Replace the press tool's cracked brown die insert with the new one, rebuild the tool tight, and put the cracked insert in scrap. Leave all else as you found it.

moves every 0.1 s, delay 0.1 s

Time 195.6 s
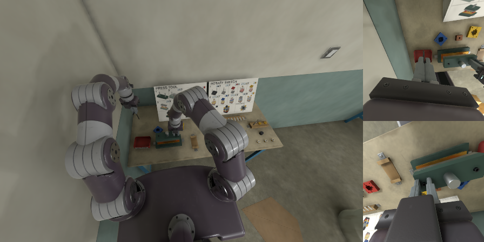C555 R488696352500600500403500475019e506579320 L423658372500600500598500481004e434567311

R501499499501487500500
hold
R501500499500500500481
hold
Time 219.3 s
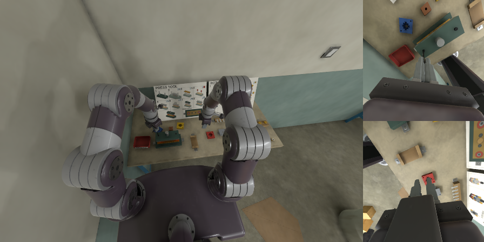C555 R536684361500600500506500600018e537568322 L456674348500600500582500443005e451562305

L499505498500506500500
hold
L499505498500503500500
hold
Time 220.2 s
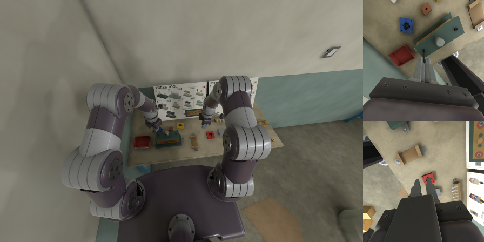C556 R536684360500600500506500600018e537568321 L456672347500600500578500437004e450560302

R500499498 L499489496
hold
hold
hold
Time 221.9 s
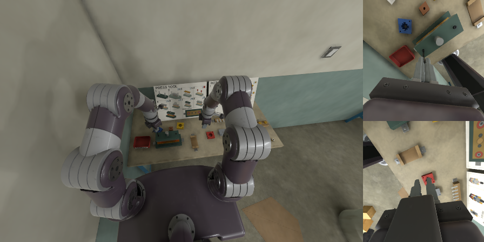C555 R536684360500600500506500600018e537568321 L456674347500600499575499434004e451562304

hold
hold
hold
L499501499500522500500
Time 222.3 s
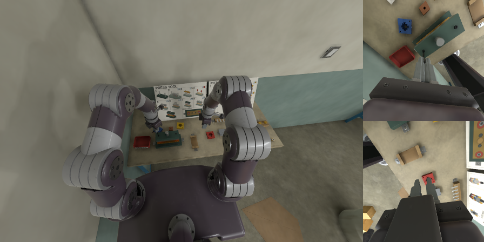C555 R536684360500600500506500600018e537568321 L456675347500600500575500434004e451562305

L499501499500544500500
L499501499500553500500
L500501499500553500500
L500501499500553500500
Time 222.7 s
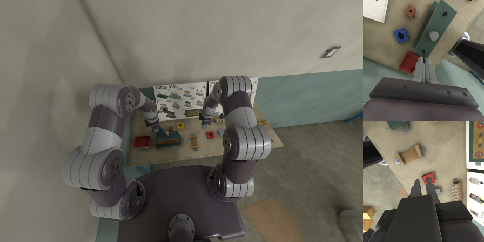C555 R536684360500600500506500600018e537568321 L456675347500600500525500403004e450562305

L500501499500554500500
L499501499500554500500
L500501499500554500500
L500501499500554501500
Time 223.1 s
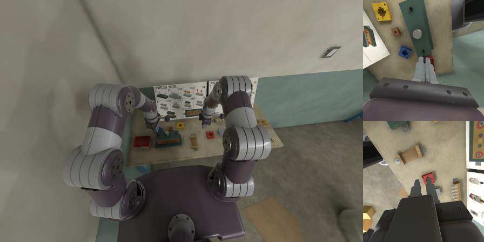C555 R536684360500600500506500600018e537568321 L456675348500600500449500414004e450562305

L500501499500554501500
L500501499500553500500
L499501499500553500500
L500501499500554501500
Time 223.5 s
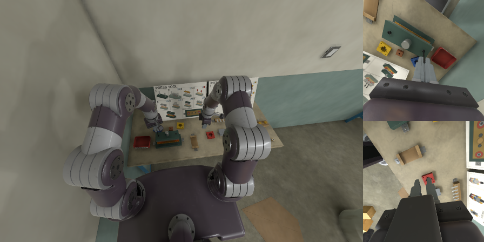C555 R536684360500600500506500600018e537568321 L456675348500600500403500474005e451562305

L500501499501554501500
L500501499500554501500
L500501499500554501500
L500501498500555501500
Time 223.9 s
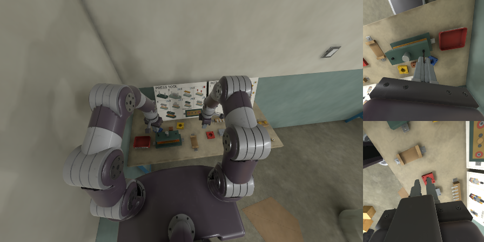C555 R536684360500600500506500600018e537568321 L456675348500600500419500558005e451562305

L500501498500551500500
L500501499500533500500
L499501499500513501500
hold
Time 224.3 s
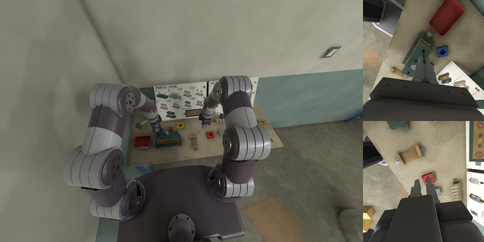C555 R536684360500600500506500600018e537568321 L457675348500600500454500589005e451562305

hold
L500501498500524500500
L500502498500543500500
L500502498500534501500
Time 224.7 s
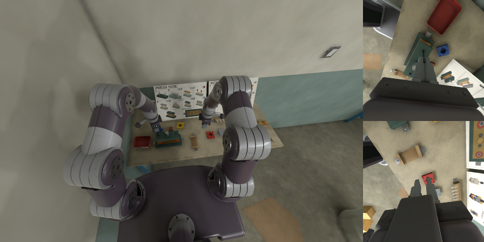C555 R536684360500600500506500600018e537568321 L457675348501600500475500597005e451562305

L500501499501514501500
hold
hold
L500501499500491500500
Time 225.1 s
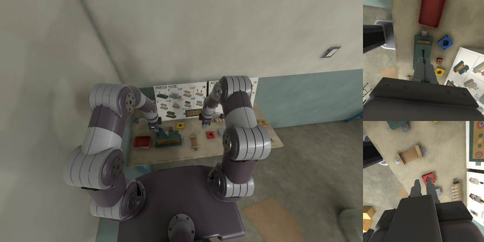C555 R536684360500600500506500600018e537568321 L457675348500600500494500600005e451562305

L500501499500481500500
L500501499500485500500
hold
hold
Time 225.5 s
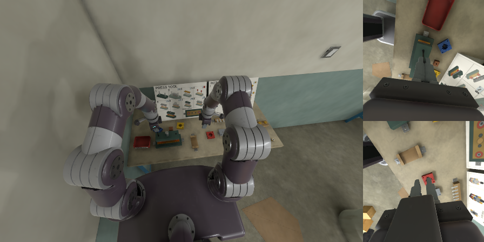C555 R536684360500600500506500600018e537568321 L456675348500600500476500597005e451562305

L500496498
L500489498
L500477499500499500500
L501469499500494500500
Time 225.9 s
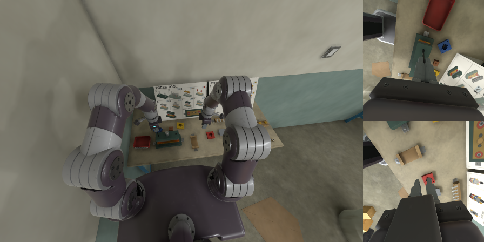C556 R536684360500600500506500600018e537568321 L457672347500600500476500597005e451559302

L506471499500478500500
L511479499500460500500
L515488501500450499500
L516496502500447499500
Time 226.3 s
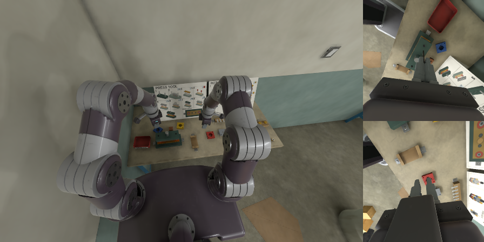C555 R536684360500600500506500600018e537568321 L460661348499600501439499579004e452555298

L516499501500446499500
L516499500500446499500
L516499501500445499500
L516499501500445499500
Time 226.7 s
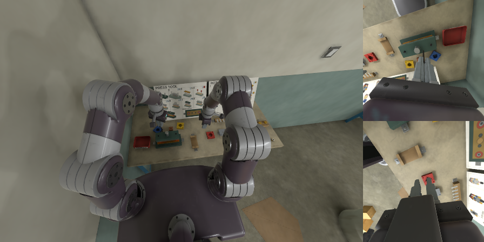C555 R536684360500600500506500600018e537568321 L467661348499600500401499513004e456556299

L516500501501445499500
L516499501501446499500
L516499500500446499500
L515499500500446499500
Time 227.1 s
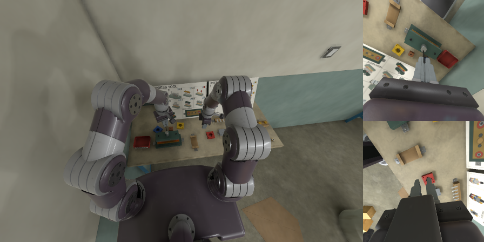C555 R536684360500600500506500600018e537568321 L475661349499600499429499430004e459557300

L516500501501446499500
L516500501501446499500
L516503501500445499500
L515507501500448499500
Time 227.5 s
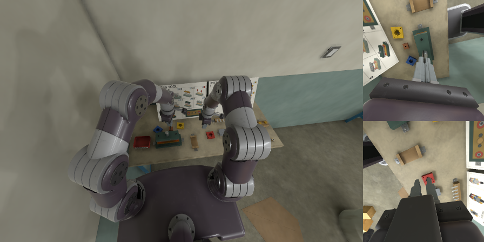C555 R536684360500600500506500600018e537568321 L481661350500600500491499400004e463559301

L512515500501456499500
L509520500501467499500
L505514500500482500500
L501505499500493500500
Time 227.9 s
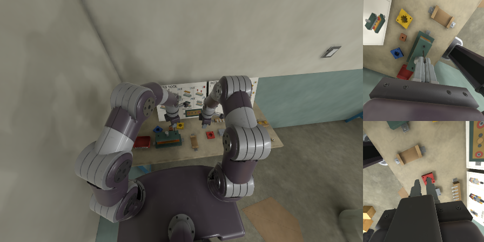C555 R536684360500600500506500600018e537568321 L486668350500600499547499412004e466563304

hold
hold
L501506498
L503513499
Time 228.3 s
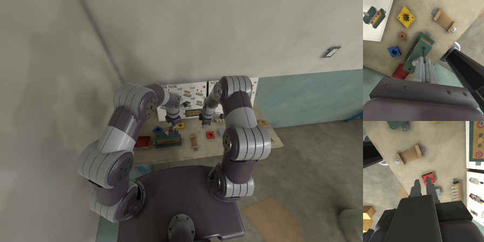C555 R536684360500600500506500600018e537568321 L486669350500600500550500413004e466563305

L502513499
L501508500
L499505499
L499504498
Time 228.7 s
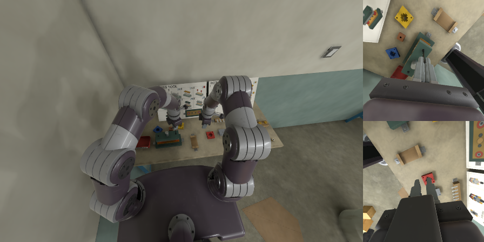C555 R536684360500600500506500600018e537568321 L487674350500600499550500413004e467566306

L499503498
hold
L500500499500499500500
hold
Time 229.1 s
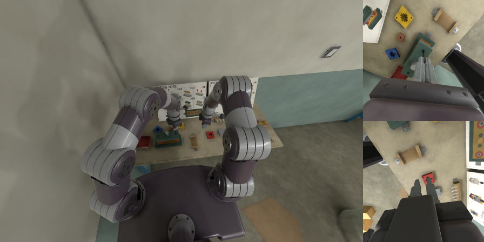C555 R536684360500600500506500600018e537568321 L487675350500600500550500413004e467567306

hold
L499500499500522500500
L499500499500543500500
L499501499500551500500
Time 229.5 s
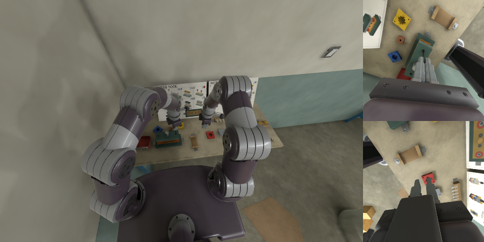C555 R536684360500600500506500600018e537568321 L487675351500600500523500403005e467567306

L499501499500553500500
L499501499500553500500
L500501499500553500500
L500501499500553501500
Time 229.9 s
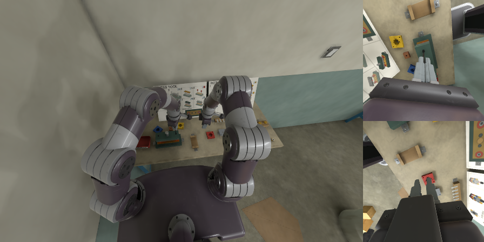C555 R536684360500600500506500600018e537568321 L487675351500600500449500414005e467567307

L500501499500553501500
L499501499500553500500
L499501499500554500500
L499501498500553501500
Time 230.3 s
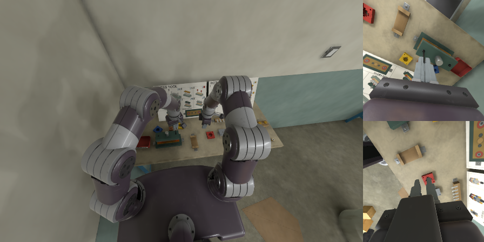C555 R536684360500600500506500600018e537568321 L487675351501600500403501474005e467567307

L500501499500553501500
L500501499500553501500
L500501499500554501500
L500501498501554501500
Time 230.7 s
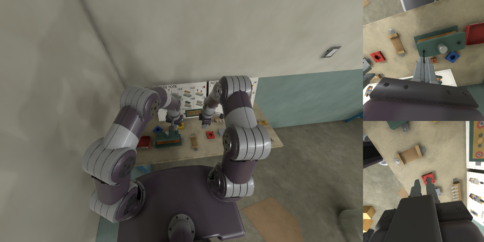C555 R536684360500600500506500600018e537568321 L487675351500600500412500548005e467567307

L500501498501550501500
L500501499500531501500
L499501499500513500500
hold
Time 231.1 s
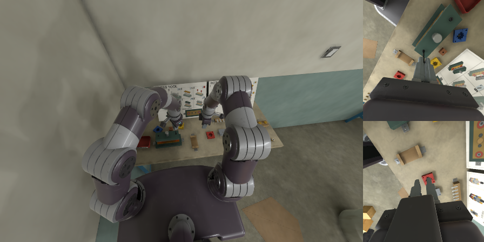C555 R536684360500600500506500600018e537568321 L487675351500600500444500583005e467567307

hold
L500501499500513501500
L500501499500524501500
L499501499500519500500
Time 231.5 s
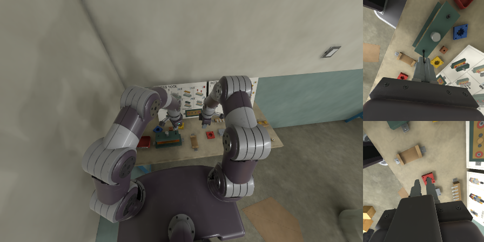C555 R536684360500600500506500600018e537568321 L487675351500600500458500591005e468567307

L499501499500508500500
hold
hold
L500501498501513500500
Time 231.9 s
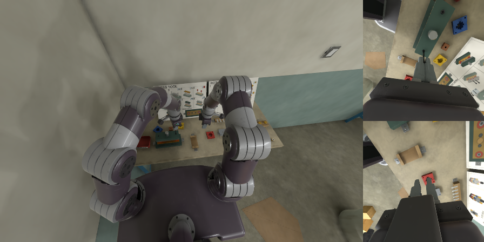C555 R536684360500600500506500600018e537568321 L487675351500600500464500593005e467567307

L500501498501524500500
L499501499500519501500
L499501499500508501500
hold
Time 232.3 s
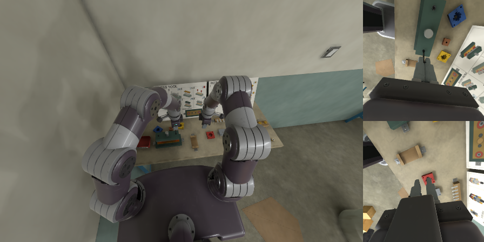C555 R536684360500600500506500600018e537568321 L487675351500600500486500599005e467567307

hold
L500501499500514500500
L500501499500524500500
L500501499500519500500
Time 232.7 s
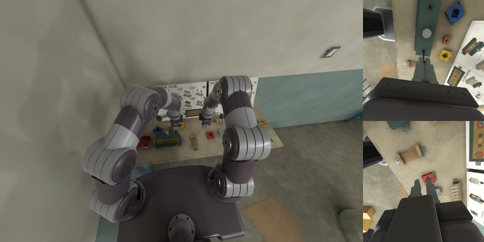C555 R536684360500600500506500600018e537568321 L487675351500600500506500600005e468567307

hold
hold
hold
L500501498501514500500
